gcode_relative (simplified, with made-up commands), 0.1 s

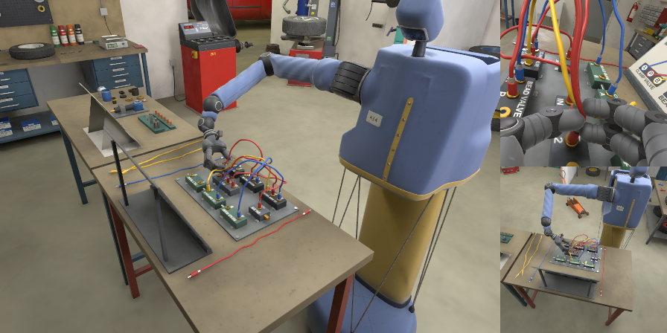R 548 -452 88, 24 88 -41, 96 -15 23, 0, tips 0 -10 159, 15 7 160, -15 6 159. Base. Camera 1197 581 830, -52 -68 -51, -80 60 1

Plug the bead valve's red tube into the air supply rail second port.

G91 G1 X-0.3 Y-0.8 Z-2.5
